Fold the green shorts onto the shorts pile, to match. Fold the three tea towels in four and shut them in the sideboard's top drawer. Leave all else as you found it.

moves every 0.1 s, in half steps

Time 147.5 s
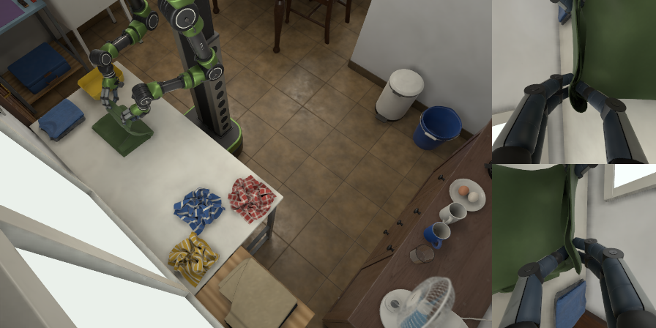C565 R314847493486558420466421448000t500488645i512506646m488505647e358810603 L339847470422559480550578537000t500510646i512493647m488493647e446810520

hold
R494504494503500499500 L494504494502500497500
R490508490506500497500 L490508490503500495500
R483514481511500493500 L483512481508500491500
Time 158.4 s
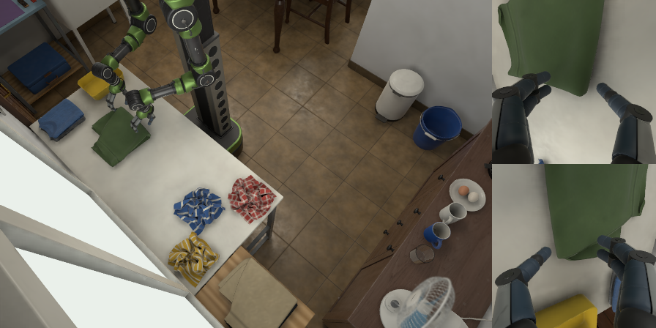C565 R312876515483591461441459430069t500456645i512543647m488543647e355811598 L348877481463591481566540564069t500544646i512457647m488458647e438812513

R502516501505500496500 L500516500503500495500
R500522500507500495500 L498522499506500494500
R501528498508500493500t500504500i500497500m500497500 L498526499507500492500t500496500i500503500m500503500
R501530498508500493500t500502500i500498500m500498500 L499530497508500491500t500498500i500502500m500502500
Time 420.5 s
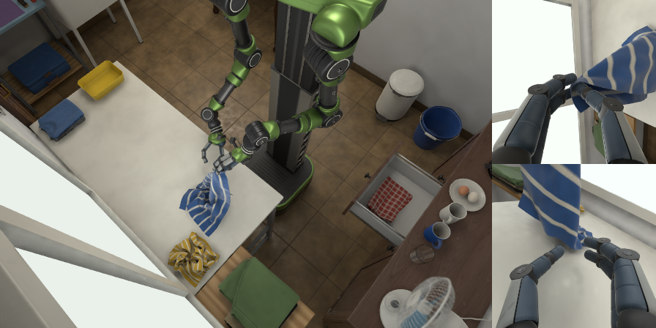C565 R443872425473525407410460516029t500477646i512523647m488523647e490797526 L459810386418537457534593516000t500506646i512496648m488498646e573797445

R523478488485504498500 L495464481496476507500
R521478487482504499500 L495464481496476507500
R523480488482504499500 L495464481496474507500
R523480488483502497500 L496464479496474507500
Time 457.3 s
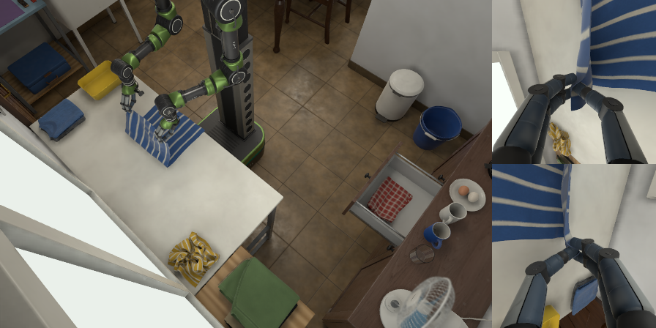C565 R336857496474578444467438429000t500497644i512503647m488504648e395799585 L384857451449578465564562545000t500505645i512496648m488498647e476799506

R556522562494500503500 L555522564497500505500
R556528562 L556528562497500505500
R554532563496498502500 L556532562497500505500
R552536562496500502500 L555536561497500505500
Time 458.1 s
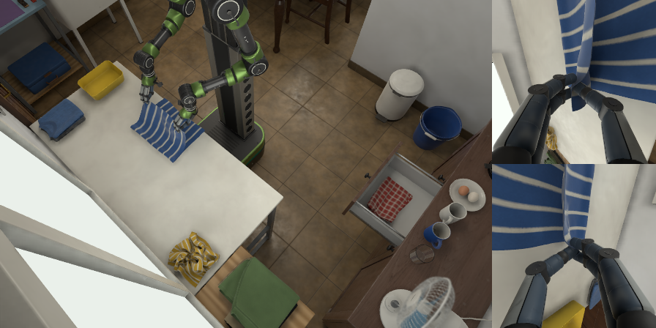C565 R353868516472574439469433433000t500497644i512503647m488504648e410792607 L401868471445574461560567543000t500505645i512496648m488498647e500794513

R544550555495500501500 L546550552
R544554553495500501500 L545554551497502505500
R542556552495500501500 L545556551
R541556549496500502500 L541556549498500503500
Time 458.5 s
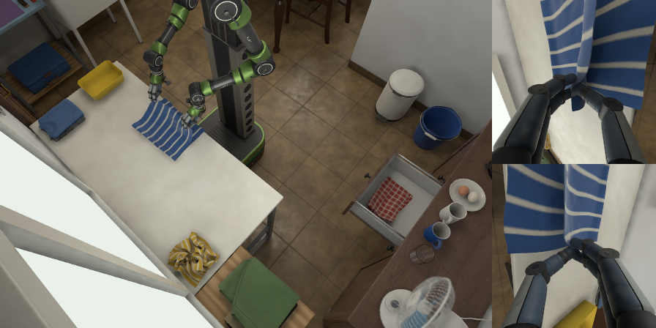C565 R360877525471572437469431435000t500497644i512503647m488504648e413788614 L408877480443572460559570541000t500505645i512496648m488498647e508791510

R539556545 L540554543498500503500
R535550539 L535550539
R528542532 L529542530
R521532524 L522534522
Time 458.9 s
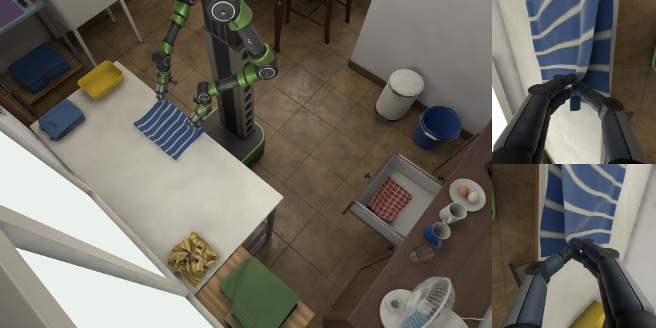C565 R366885532470571436470430436000t500497644i512503647m488504648e413786619 L414885487442570459558571540000t500505645i512496648m488498647e511790504

R513520514 L514520512
hold
hold
hold
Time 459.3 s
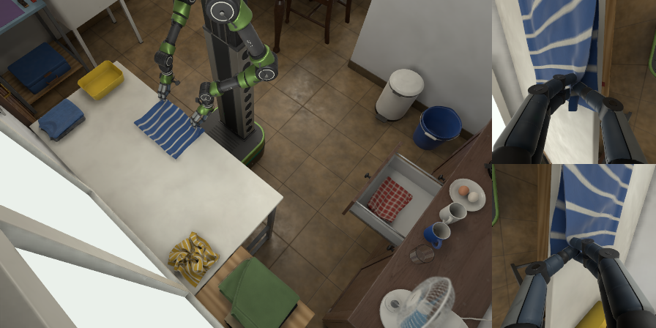C565 R368888533470571436470430436000t500497644i512503647m488504648e412786620 L416888488442571460558571541000t500505645i512496648m488498647e511790502

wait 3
R498500499 L497502501
L496502500
hold
hold
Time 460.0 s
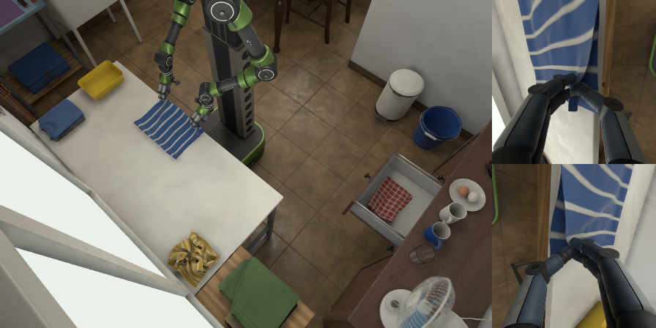C565 R368888533470571436470430435000t500497644i512503647m488504648e413786619 L415888488442571460558571541000t500505645i512496648m488498647e511790502

hold
R502502501 L503502502
R502506501 L505506503
R503508502499500502500 L504508505
R502510504 L504508505
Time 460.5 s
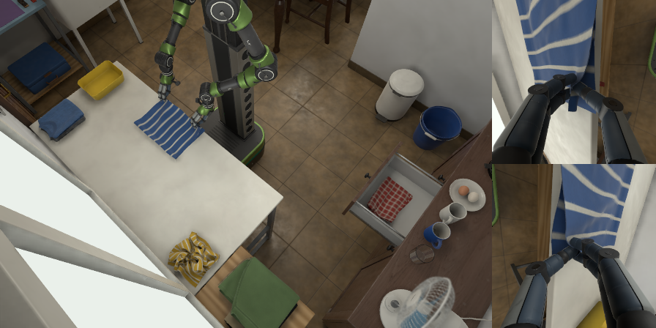C565 R368889534470571436470429436000t500497644i512503647m488504648e412786619 L416889489442571460558571541000t500505645i512496648m488498647e511790502

R502510504 L504508505
R502510504 L506508506
R501510503 L506510506
R501508503 L504510505499500497500
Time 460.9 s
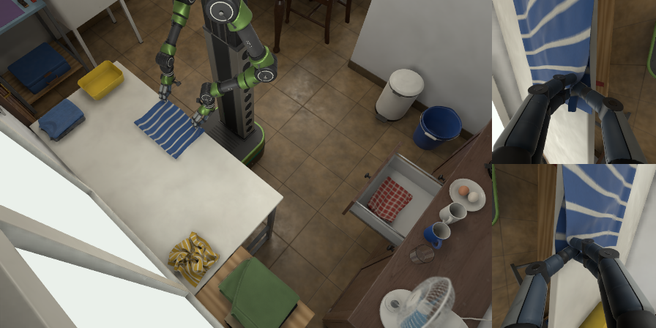C565 R368891534470571436470429436000t500497644i512503647m488504648e411787619 L417891490442571460558571541000t500505645i512496648m488498647e511790501

R501506503498500499500 L503506502
hold
L502500501500500500500
hold
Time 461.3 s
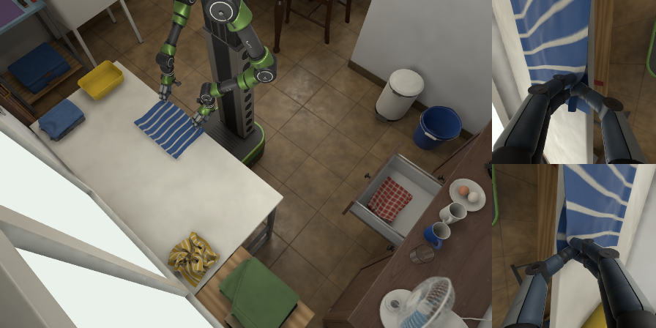C565 R369891534470570435470429436000t500497644i512503647m488504648e412787619 L417891490442571459558571540000t500505645i512496648m488498647e510790500

hold
hold
R499496497502500501500t500522487i500482489m500480489 L497498498t500476486i500521488m500518490
R497494494t500512494i500490494m500489494 L493494496t500486493i500512493m500509495
R496492491t500492500i500508499m500506498 L491490495t500505499i500494498m500492499
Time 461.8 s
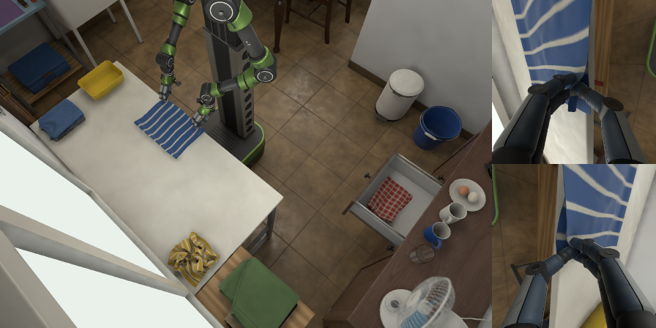C565 R368891534470571436470429436000t500497644i512503647m488504648e411787619 L417891490442571459558571540000t500505646i512495648m488498647e510791500

R497492494t500495501i500504499m500503499 L493490496t500503500i500498499m500495500
R501492503t500485501i500512499m500512499 L503492502t500513500i500489498m500486500
R508492514t500491502i500507500m500507500 L514494508t500507501i500494500m500492501
R512492523t500488500i500512500m500512500 L523494516t500512500i500488500m500488500
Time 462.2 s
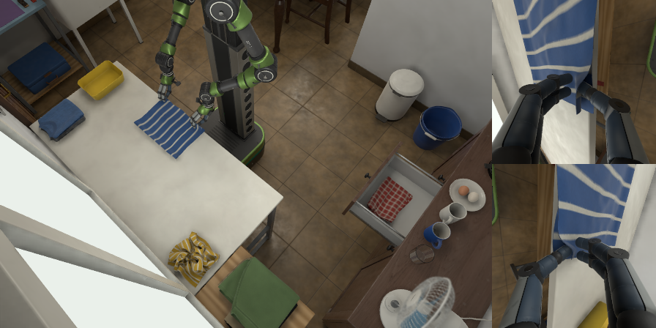C565 R368889534470571436470429436009t500486645i512512646m488512646e412786620 L417889490442571459558570540010t500514645i512488646m488487646e511790500

R515492530t500496500i500504500m500504500 L527494518t500504500i500495500m500496500
R514494531t500490500i500510500m500511500 L527492520t500510500i500489500m500490500
R514494531t500492500i500509500m500509500 L527494518t500508500i500491500m500491500
Rt500493500 L520496514t500507500
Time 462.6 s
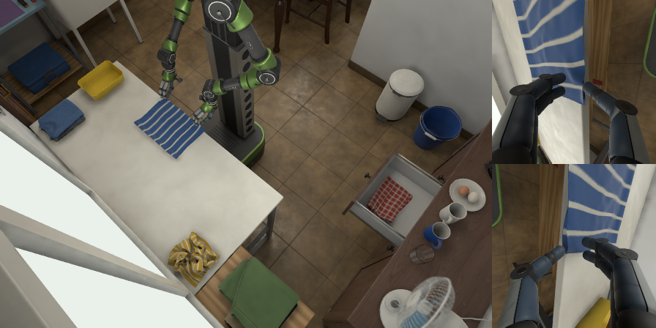C565 R371888539470571436470429436029t500476645i512522646m488522646e414784624 L422888493442571459558571540029t500524645i512478646m488478646e514788494

hold
hold
hold
hold
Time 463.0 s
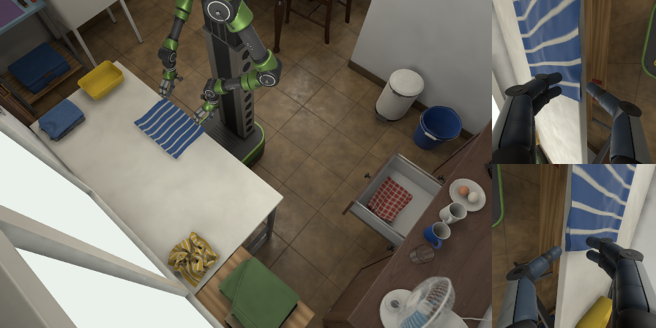C565 R371888540470571436470429436036t500473645i512526646m488526646e415783624 L423888494442571459558571540036t500527645i512474646m488474646e514788493

R497486501503498499500t500499500i500501500m500501500 L496486507503496499500t500501500i500499500m500499500
R491470499504498500500t500497500i500503500m500503500 L494474515505492499500t500504500i500497500m500497500
R485450498507496500500t500497500 L491458527511488497500t500503500
R480442498512492500500t500496500i500504500m500504500 L494452534515482495500t500504500i500496500m500496500
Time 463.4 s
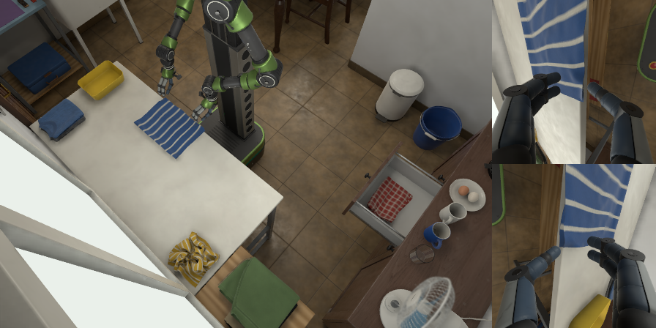C565 R370883540471572438471431433041t500470645i512528646m488528646e418782624 L422884497445573459557568546041t500530645i512472647m488471646e514788491

R492454509519488495500 L501460535517478494500
R506476522523484492500t500497500i500503500m500503500 L508476530518472492500t500503500i500497500m500497500
R517496531527480490500 L509492528520470493500
R517508531528478488500t500498500i500502500m500502500 L505500528520468493500t500502500i500498500m500498500
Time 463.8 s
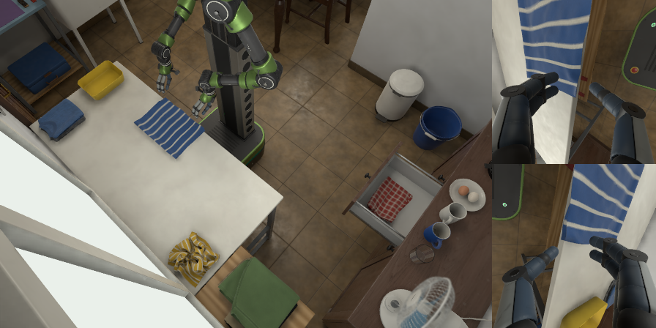C565 R371879544480581445476442422047t500467645i512531646m488531646e421782623 L423880502454579460551560561047t500533645i512469647m488469646e514788489

R509510524527478490500 L498502531521468496500
R501510514527478490500t500498500i500502500m500502500 L489502535523468497500t500502500i500498500m500498500
R493508505526478492500 L480502539523470497500
R485506498525480493500t500498500i500502500m500502500 L473500542524470495500t500502500i500498500m500498500
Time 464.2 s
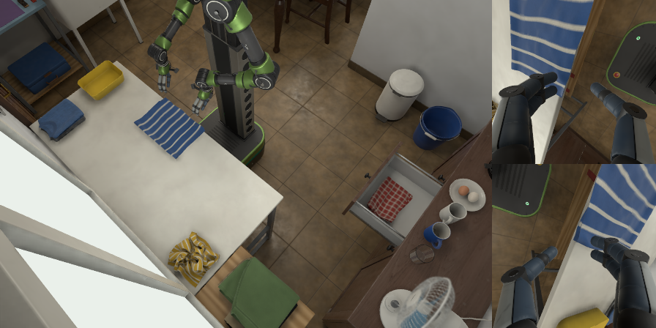C565 R372881547491590456484455412050t500466645i512533646m488533646e419784619 L422880508463585462539551577050t500534645i512467646m488467646e511789489

R475506491524482495500 L468500544524470495500
R470504485523482497500t500498500i500502500m500502500 L463498548526470494500t500502500i500498500m500498500
R465504480521482496500 L459500551526470494500
R463502476521482496500t500498500i500502500m500502500 L458498552526470494500i500498500m500498500
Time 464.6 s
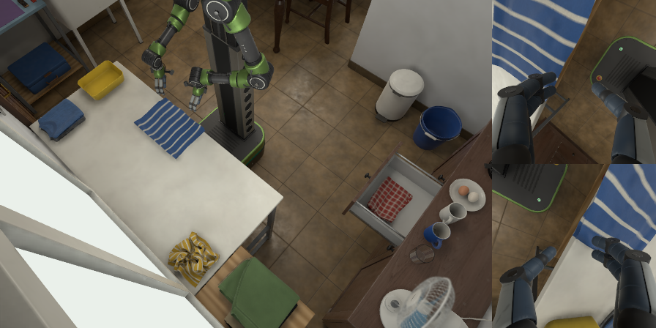C565 R367882544497595467492467406054t500464645i512535646m488535646e414789612 L416880516472591470526538589054t500536645i512465646m488465646e504792492

R458502473522484499500t500499500 L456498553525472493500t500501500
R454500471522486499500t500499500m500502500 L456498553526472492500t500501500i500498500
R453498469523486500500t500499500 L454498552527472490500m500499500
R453498469524488498500t500498500i500502500 L454498552527472490500t500502500m500498500
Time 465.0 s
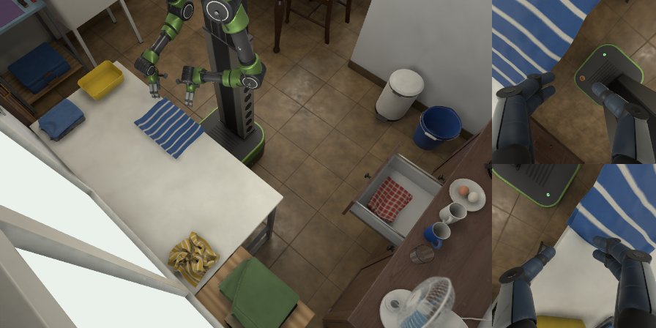C565 R359882540500598480501480402056t500463645i512536646m488536646e407794602 L408880525481596479512523597056t500537645i512464646m488464646e496795495

R453496466524488498500 L456500553526474487500i500499500
R453496466523488497500m500501500 L456500553526474487500i500499500
R457494466522490499500 L459500548524476486500
R462492469520492498500 L464498542521478487500i500499500
